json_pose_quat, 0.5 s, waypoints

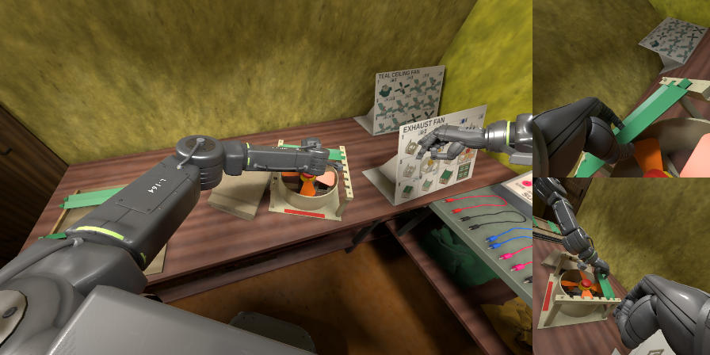R 580 -285 1082, 6 30 -95, 58 77 28, 0, tips 18 37 68, 15 40 104, 5 36 63, -8 34 56, -18 32 50. L 683 -18 943, 42 4 -91, -90 -8 -42, 12, tips 13 -22 104, 13 -56 105, 6 -38 54, -8 -35 48, -18 -34 44. Base. Head 14 49. Camera 130 17 1413, 64 16 -75, 24 -97 0
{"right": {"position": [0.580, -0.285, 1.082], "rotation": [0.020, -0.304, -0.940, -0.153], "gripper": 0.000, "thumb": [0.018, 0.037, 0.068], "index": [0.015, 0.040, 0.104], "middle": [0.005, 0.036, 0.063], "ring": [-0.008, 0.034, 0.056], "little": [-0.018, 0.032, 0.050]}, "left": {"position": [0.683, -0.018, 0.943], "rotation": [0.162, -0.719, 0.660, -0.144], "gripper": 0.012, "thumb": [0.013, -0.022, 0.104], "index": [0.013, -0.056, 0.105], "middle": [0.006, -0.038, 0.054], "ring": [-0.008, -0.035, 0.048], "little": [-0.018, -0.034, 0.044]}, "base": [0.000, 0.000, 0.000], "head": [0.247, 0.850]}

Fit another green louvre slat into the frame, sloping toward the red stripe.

{"right": {"position": [0.581, -0.285, 1.082], "rotation": [0.019, -0.304, -0.940, -0.152], "index": [0.015, 0.039, 0.105]}, "left": {"position": [0.682, -0.017, 0.941], "rotation": [0.239, -0.698, 0.641, -0.212], "gripper": 0.000, "thumb": [0.014, -0.030, 0.103], "index": [0.014, -0.048, 0.103]}}
